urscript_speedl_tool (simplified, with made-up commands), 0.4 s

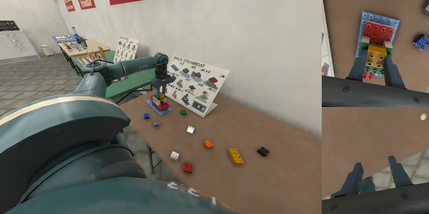R 461 374 -156, 0 100 0, 42 0 -91, 48. L 1 375 573, 0 100 1, -82 0 -58, 31. Base. Head 47 40. Camera 1258, 0 64 77, 100 0 0

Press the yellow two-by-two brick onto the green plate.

right: speedl(in_tool([0.000, 0.000, 0.000, 0.00, 0.00, 0.00]), a=5)
right: rq_move(144)
left: speedl(in_tool([0.001, 0.000, -0.006, 0.00, 0.01, 0.00]), a=5)
left: rq_move(209)
set_base([0.000, 0.000, 0.000])
set_head([0.00, 0.00])
